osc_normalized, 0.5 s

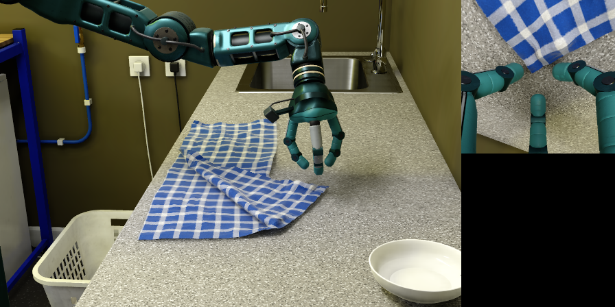R 442 -506 969, 6 -8 -99, 64 77 -2, 37, tips 0 -27 152, 23 13 152, -23 13 152. Camera -425 -1362 1432, 57 75 -34, 79 -62 -3

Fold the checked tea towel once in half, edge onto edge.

[-0.002, -0.001, -0.022, 0.009, 0.019, 0.188, 0.51, 0.000, 0.000, 0.000, 0.000, 0.000, 0.000, 0.000, 0.000, 0.000]
